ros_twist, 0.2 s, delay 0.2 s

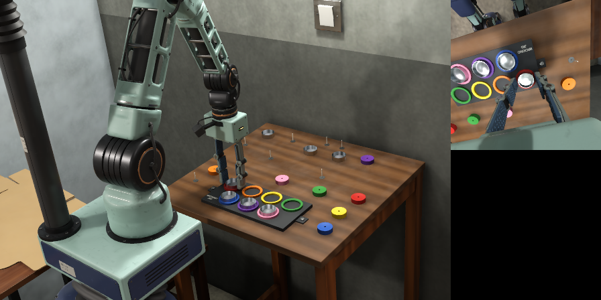R 408 87 39, -1 0 -100, -1 100 0, 46. Base. Camera -661 -924 882, 64 61 -46, 65 -76 -11

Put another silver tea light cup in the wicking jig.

twist: {linear: {x: 0.026, y: 0.010, z: 0.099}, angular: {x: 0.00, y: 0.00, z: 0.00}}
gripper: {position: 0.050}
cmd_vel: {linear: {x: 0.000, y: 0.000}, angular: {z: 0.00}}
